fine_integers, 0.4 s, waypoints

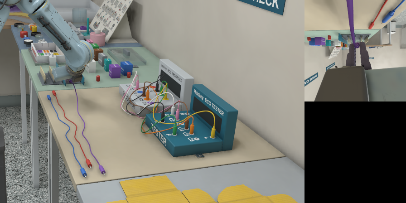R 328 -414 84, 70 1 -72, -16 98 -14, 10. Base. Camera -1291 -114 659, 87 -34 -37, -34 -94 8
32768,-41372,8418,-2551,23584,-874,1031,0,0,0

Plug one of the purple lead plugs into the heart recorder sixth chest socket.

28682,-47896,15821,-7237,25447,-2524,0,-18,3,0
